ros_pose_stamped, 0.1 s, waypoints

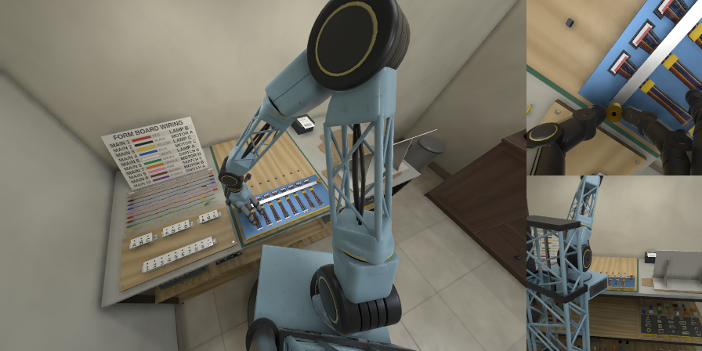R 372 364 67, 0 0 -100, -43 -90 0, 19, tips 0 -22 175, 30 99 175, 0 20 178, -30 97 176. Base. Head 7 54. Camera 13 212 828, 59 7 -81, 12 -99 0
pose: {position: {x: 0.3722, y: 0.3639, z: 0.0667}, orientation: {x: -0.975, y: 0.221, z: 0.000, w: 0.000}}
gripper: {position: 0.0187}
thumb: {thumb_x: 0.0000, thumb_y: -0.0224, thumb_z: 0.1754}
index: {index_x: 0.0303, index_y: 0.0987, index_z: 0.1751}
middle: {middle_x: 0.0000, middle_y: 0.0196, middle_z: 0.1775}
ring: {ring_x: -0.0303, ring_y: 0.0968, ring_z: 0.1759}
base: {forward: 0.0000, left: 0.0000, turn_left: 0.000}
head: {pan: 0.118, tilt: 0.938}

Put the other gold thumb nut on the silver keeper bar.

pose: {position: {x: 0.3720, y: 0.3639, z: 0.0621}, orientation: {x: -0.975, y: 0.223, z: 0.003, w: 0.000}}
gripper: {position: 0.0047}
thumb: {thumb_x: 0.0000, thumb_y: -0.0134, thumb_z: 0.1726}
index: {index_x: 0.0303, index_y: 0.0986, index_z: 0.1752}
middle: {middle_x: 0.0000, middle_y: 0.0066, middle_z: 0.1733}
ring: {ring_x: -0.0303, ring_y: 0.0964, ring_z: 0.1761}
base: {forward: 0.0001, left: 0.0000, turn_left: 0.000}
head: {pan: 0.105, tilt: 0.926}
